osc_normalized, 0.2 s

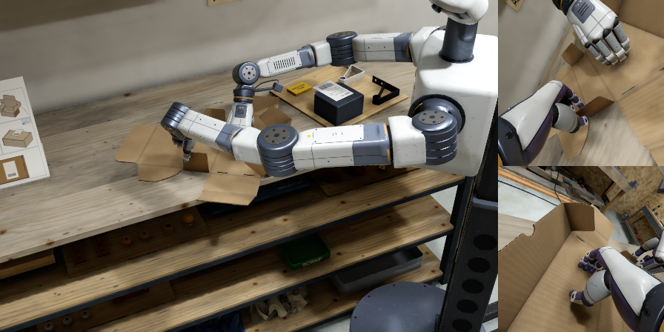R 604 -42 19, 1 -3 -100, -11 99 -3, 52, tips 15 13 125, 21 80 126, 4 81 126, -12 81 122, -27 83 109. L 734 97 55, 15 4 -99, -18 98 1, 5, tips 15 -33 125, 15 -62 125, 7 -43 74, -10 -40 66, -21 -39 60. Base. Camera 73 1402 1121, 27 -75 -61, -95 -32 -3

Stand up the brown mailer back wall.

[0.000, 0.000, 0.000, 0.000, 0.000, 0.000, -0.05, 0.000, 0.000, 0.000, 0.000, 0.000, 0.000, 0.000, 0.000, 0.000, 0.000, 0.000, 0.000, 0.000, 0.000, 0.000, 0.000, 0.000, 0.000, 0.000, 0.000, 0.000, 0.99, 0.001, -0.017, 0.000, 0.008, 0.019, 0.001, 0.000, 0.000, 0.000, 0.000, 0.000, 0.000, 0.000, 0.000, 0.000, 0.000, 0.000, 0.000]
